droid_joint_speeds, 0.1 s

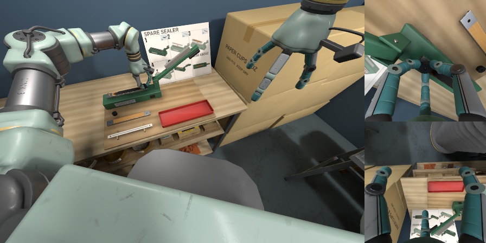R joints 113 36 -80 106 -116 136 114, 423 -160 329, 0 0 -100, 0 100 0, 142, tips 0 -82 147, 71 41 147, -71 41 147. L joints 99 42 -110 71 -107 95 -171, 593 343 96, 0 0 -100, -98 -19 0, 21, tips 0 19 146, 16 -10 146, -16 -9 147. Torso joints 361. Base. Camera 97 16 544, 55 12 -83, 21 -98 0

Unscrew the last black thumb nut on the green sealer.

[0.00, 0.00, 0.00, 0.00, 0.00, 0.00, 0.00, 0.00, 0.000, 0.000, 0.000, 0.000, 0.000, 0.000, 0.000, 0.000, 0.000, 0.00, 0.00, 0.01, -0.01, -0.01, 0.02, 0.13, 0.97, 0.000, 0.000, 0.000, 0.000, 0.000, 0.000, 0.000, 0.000, 0.000, 0.000, 0.000, 0.000, 0.00]
